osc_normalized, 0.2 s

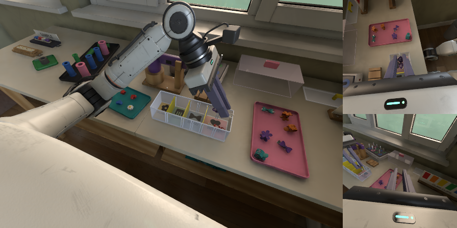R 465 -273 229, 78 45 -43, 50 -87 0, 18. L 449 11 101, 4 -57 -82, -100 -7 0, 19. Base. Head 25 52. Camera 138 32 424, 56 27 -78, 43 -90 0

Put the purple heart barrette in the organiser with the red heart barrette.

[0.000, 0.000, 0.000, 0.000, 0.000, 0.000, 0.72, 0.001, -0.002, -0.100, 0.000, 0.000, 0.000, 0.85, 0.000, 0.000, 0.000, 0.000, 0.000]
